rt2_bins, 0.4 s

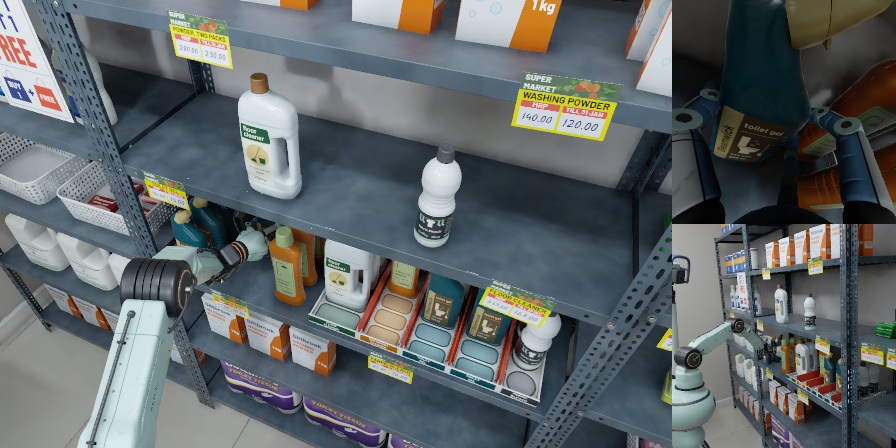R 793 183 108, 95 -19 -26, -20 -98 0, 74, tips 0 -77 146, 20 21 148, -18 23 148. Base. Camera -39 -378 1071, 66 30 -69, 41 -91 0

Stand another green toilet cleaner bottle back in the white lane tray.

0 128 128 131 128 128 128 149 128 128 128 128 128 128 128 128 128 128 128 128
